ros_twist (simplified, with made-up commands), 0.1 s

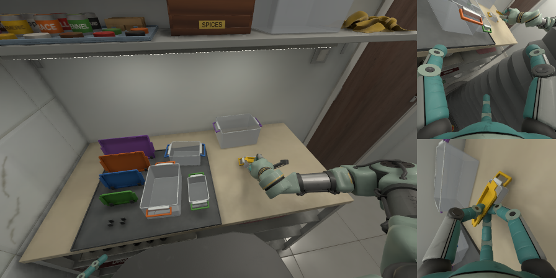R 515 -305 82, 80 -19 -58, -55 18 -82, 0, tips 0 -10 146, 6 4 146, -5 4 146. L 182 218 112, 52 -79 -32, -9 -43 90, 142, tips 0 82 147, 71 -41 147, -71 -41 147. Base. Camera 105 -14 638, 73 -12 -67, -17 -99 0

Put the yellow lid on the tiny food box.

right_twist: {linear: {x: -0.006, y: 0.008, z: 0.003}, angular: {x: 0.00, y: 0.00, z: 0.00}}
right_gripper: {position: 0.015}
right_thumb: {thumb_x: 0.000, thumb_y: 0.000, thumb_z: 0.000}
right_index: {index_x: 0.000, index_y: 0.000, index_z: 0.000}
right_middle: {middle_x: 0.000, middle_y: 0.000, middle_z: 0.000}
left_twist: {linear: {x: 0.000, y: 0.000, z: 0.000}, angular: {x: 0.00, y: 0.00, z: 0.00}}
left_gripper: {position: 0.142}
left_thumb: {thumb_x: 0.000, thumb_y: 0.000, thumb_z: 0.000}
left_index: {index_x: 0.000, index_y: 0.000, index_z: 0.000}
left_middle: {middle_x: 0.000, middle_y: 0.000, middle_z: 0.000}
cmd_vel: {linear: {x: 0.000, y: 0.000}, angular: {z: 0.00}}
